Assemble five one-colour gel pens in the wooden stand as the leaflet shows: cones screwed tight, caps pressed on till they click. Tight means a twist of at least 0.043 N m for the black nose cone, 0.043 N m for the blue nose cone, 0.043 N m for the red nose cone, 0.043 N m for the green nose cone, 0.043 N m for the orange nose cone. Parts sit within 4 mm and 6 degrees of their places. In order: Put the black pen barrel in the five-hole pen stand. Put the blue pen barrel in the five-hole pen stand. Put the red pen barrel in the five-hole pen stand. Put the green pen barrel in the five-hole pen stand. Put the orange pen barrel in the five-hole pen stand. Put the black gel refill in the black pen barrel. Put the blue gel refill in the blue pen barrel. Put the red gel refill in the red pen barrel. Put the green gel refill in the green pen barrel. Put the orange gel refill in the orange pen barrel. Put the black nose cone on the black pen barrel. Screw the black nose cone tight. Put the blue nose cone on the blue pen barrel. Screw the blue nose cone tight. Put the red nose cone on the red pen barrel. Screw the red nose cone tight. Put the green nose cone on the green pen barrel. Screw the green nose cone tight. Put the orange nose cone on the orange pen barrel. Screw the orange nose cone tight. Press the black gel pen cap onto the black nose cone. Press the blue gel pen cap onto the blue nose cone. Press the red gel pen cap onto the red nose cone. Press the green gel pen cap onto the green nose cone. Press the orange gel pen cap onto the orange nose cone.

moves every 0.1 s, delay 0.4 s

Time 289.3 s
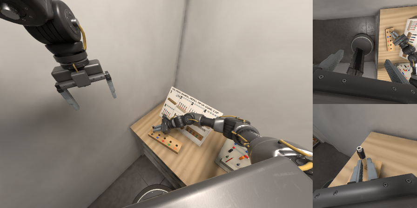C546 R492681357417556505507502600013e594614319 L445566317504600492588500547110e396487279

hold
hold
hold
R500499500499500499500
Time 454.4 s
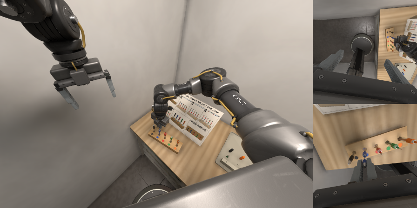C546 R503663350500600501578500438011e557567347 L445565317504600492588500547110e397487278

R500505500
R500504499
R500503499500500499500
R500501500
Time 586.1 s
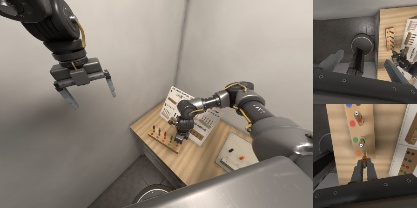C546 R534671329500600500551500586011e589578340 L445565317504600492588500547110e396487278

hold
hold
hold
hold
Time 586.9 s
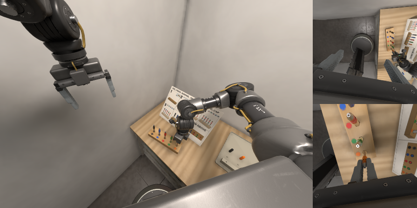C546 R534671329500600500558500582011e589578340 L445565317504600492588500547110e396487278

R500500500500493500500e498496502
R500500500500483500500
R500500500500485500500
R500500500500493500515
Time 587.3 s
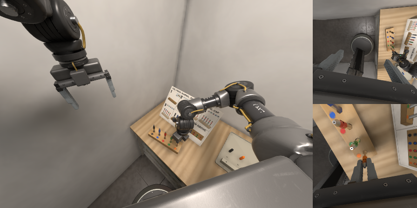C546 R534671329500600500578500563011e589577340 L445565317504600492588500547110e396487278

R500499500500499500513
hold
hold
hold
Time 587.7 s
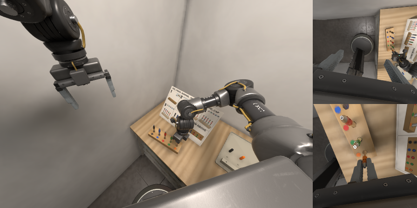C546 R534671329500600499566501575011e588576341 L445565317504600492588500547110e396487278

hold
R500485500
R502471500e501474505
R511469499500499500500e507467503
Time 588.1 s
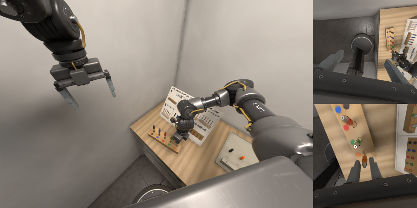C546 R534670329500600499566501575024e588576341 L445565317504600492588500547110e396487278

R523479497500498500500e519475496
R537492495500496500500e537487487
R548501494500496500505
R555507494500496500500
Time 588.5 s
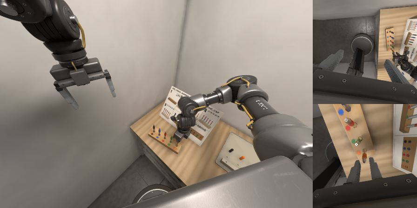C546 R536662329500600500566500575024e589568342 L445565317504600492588500547110e396487278

R554509494500496500504
R554510495500496500500
R552511495500496500500
R553511495500496500500
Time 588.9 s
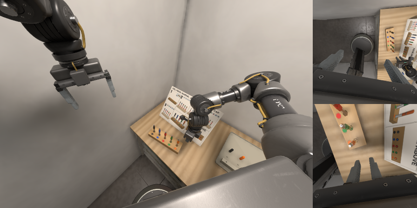C546 R551661327500600500562500578025e602565337 L445565317504600492588500547110e396487278

R554511495500496500503
R554511496500496500500
R553511496500496500500
R553511496501496499500
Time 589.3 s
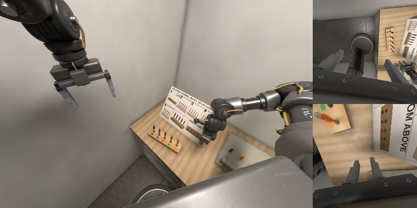C546 R575665325499600500557501582028e628565318 L445565317504600492588500547110e396487278

R553512496501496499500
R553512496500496500500
R553513496500496500500
R552515496500496500500
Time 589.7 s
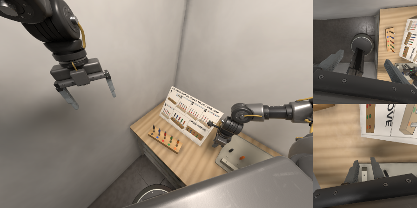C546 R594670323499600499553501585031e638564304 L445565317504600492588500547110e396487278

R549517496501497500500
R538520497501497500500
R523519498
R510513500
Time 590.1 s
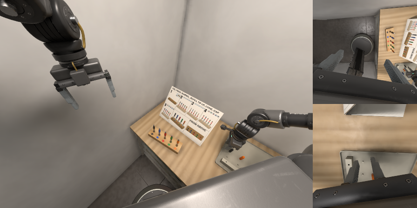C546 R616675322500600500548500588031e646562291 L445565317504600492588500547110e396487278

R503505500
hold
hold
hold
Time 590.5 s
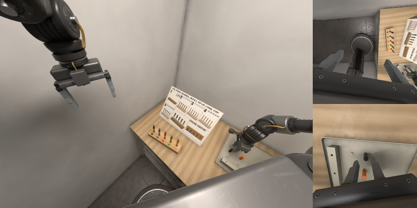C546 R629683320499600500545500589031e646563288 L445565317504600492588500547110e396487278

R500508500
R500517501
R499522501
R499521501
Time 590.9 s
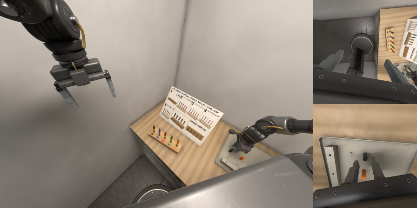C546 R629683320500600500545500589031e647563288 L445565317504600492588500547110e396487278

R499516500
R500510500
hold
hold
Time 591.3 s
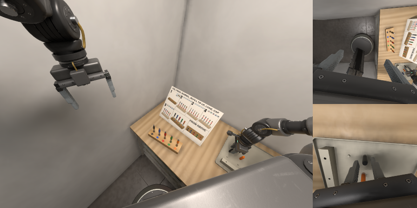C546 R629691321500600500545500589031e644567292 L445565317504600492588500547110e396487278

hold
R500500500500499500469
hold
hold
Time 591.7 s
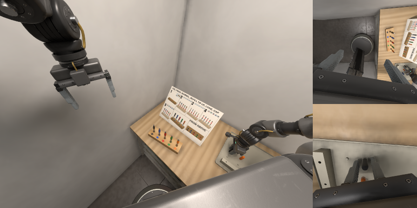C546 R629694321500600500545500589031e643569294 L445565317504600492588500547110e396487278

hold
hold
hold
hold
hold
